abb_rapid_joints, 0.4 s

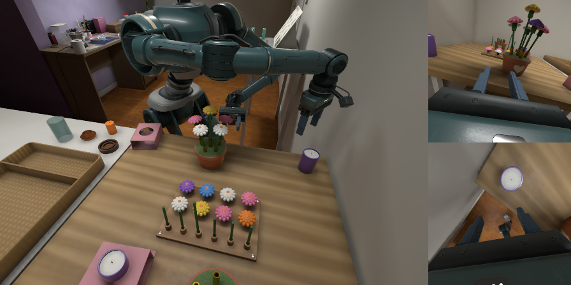R joints 95 3 -100 56 -80 85 -115, 556 2 127, 0 0 -100, -22 -97 0, 72. L joints 59 29 -126 120 -69 -58 -63, 304 -68 53, 54 -84 1, -84 -54 -1, 40. Torso joints 358. Base. Camera 660 -630 517, -48 61 -64, 78 62 1
T_ROB_R: MoveAbsJ [95.0,2.6,-99.6,56.0,-80.3,85.2,-114.6], vmax, fine, tool0;
T_ROB_R: g_MoveTo 72.3;
T_ROB_L: MoveAbsJ [59.1,28.7,-125.8,120.0,-69.4,-57.9,-63.4], vmax, fine, tool0;
T_ROB_L: g_MoveTo 39.9;
Set_torso [358.2];
Set_base [0.0,0.0,0.0];

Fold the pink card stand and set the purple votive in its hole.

T_ROB_R: MoveAbsJ [94.6,2.7,-99.6,54.1,-80.4,85.2,-116.0], vmax, fine, tool0;
T_ROB_L: MoveAbsJ [59.1,28.6,-125.8,120.0,-69.4,-57.9,-63.4], vmax, fine, tool0;
Set_base [0.3,0.1,0.0];
